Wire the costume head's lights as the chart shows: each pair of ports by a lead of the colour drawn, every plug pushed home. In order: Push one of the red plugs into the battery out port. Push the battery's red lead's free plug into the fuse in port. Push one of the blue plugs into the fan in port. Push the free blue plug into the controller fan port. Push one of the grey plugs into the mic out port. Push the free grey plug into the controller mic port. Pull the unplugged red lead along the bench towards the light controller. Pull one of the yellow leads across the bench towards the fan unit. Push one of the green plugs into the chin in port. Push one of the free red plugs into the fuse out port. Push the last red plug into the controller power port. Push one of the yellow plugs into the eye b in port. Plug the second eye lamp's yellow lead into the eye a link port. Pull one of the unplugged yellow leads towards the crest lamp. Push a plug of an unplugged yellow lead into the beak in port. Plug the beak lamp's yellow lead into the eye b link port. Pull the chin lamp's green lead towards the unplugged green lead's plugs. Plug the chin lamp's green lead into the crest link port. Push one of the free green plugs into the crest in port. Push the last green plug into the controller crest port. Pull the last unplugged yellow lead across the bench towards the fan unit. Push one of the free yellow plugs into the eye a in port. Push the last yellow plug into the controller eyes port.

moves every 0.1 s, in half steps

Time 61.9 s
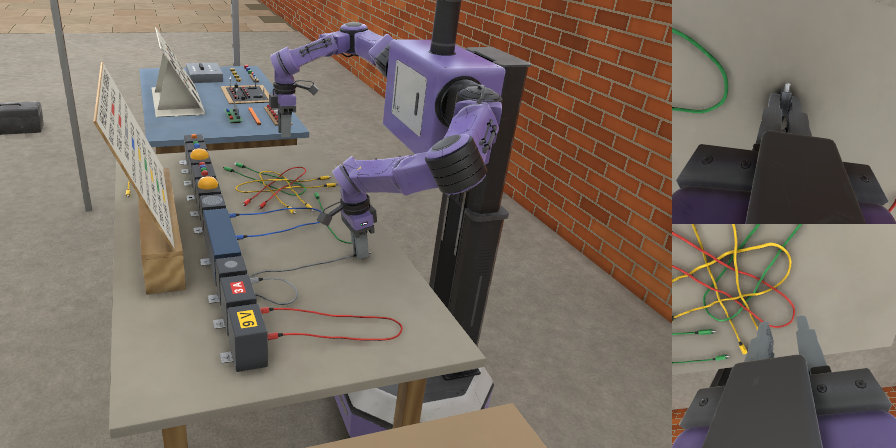C528 R468659691500600500470500595030e520596757 L525691568516598506535500406011e559601503

L500470500
L497440499500496500500
L486418497500478500500
L472414496500456500500e523470495
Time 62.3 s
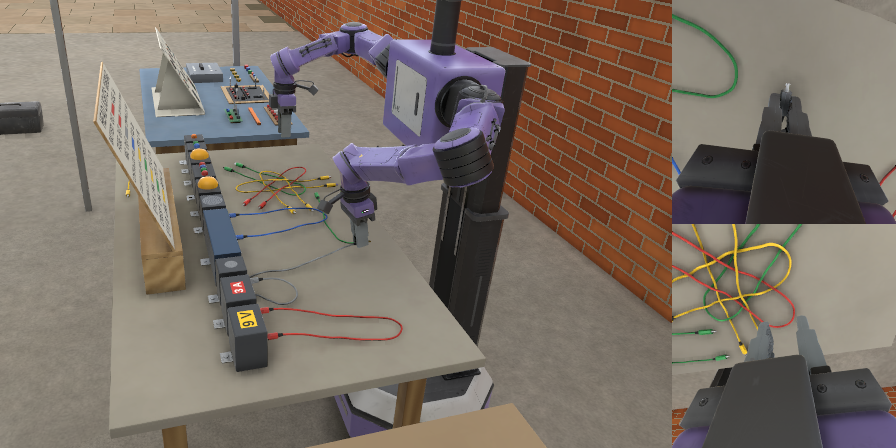C528 R468659691500600500470500595030e520596757 L524681568515599507541500409011e562597502

L451440492499428498500e512482497
L437468489499406498500e503488498
Re500496500 L426490486502392499500
L423500486500388500500
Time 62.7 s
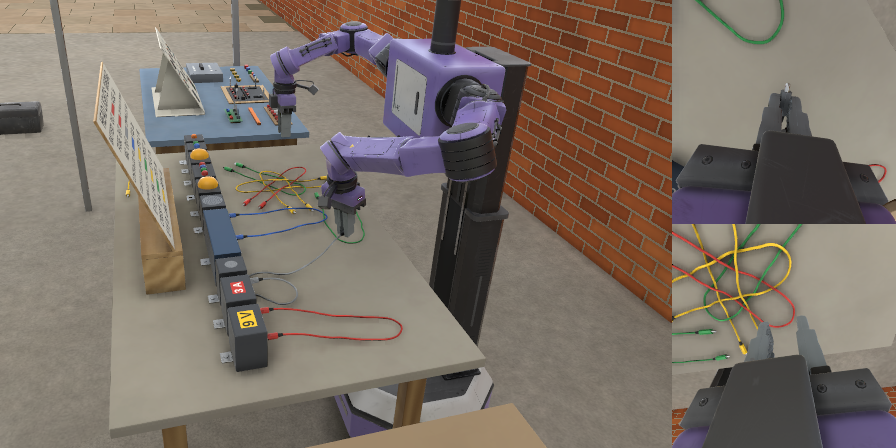C528 R468659691500600500470500595030e520595757 L513675566510598515584500445011e563594502

L422502484500388500500
L422500484498388501500
L422498484499388503500
L424500483501388502500
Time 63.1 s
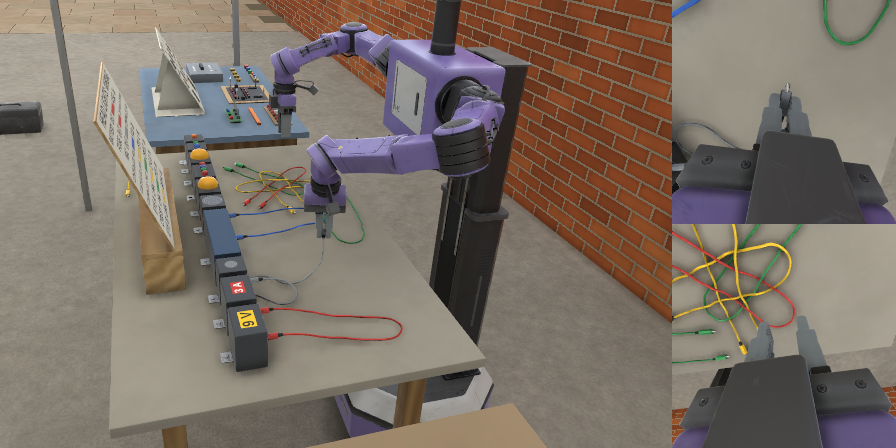C528 R468659691500600500470500595030e520596757 L499675564499599517600500510011e560593503

L423500481501388502500e472488512
L425500480500388500500e468492513
L425500480500390500500
L425498480500388500500
